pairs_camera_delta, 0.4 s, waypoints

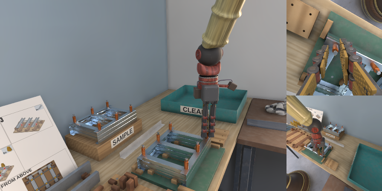R 234 127 717, 6 96 29, -7 29 -95, 23. Base. Camera 431, -7 -95 -30

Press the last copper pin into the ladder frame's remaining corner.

position x=-1 y=-12 z=-4 rotation rx=-0.1 ry=+0.0 rz=-0.4 grip=+4 | base forward=+0 left=+1 turn_left=+0.0
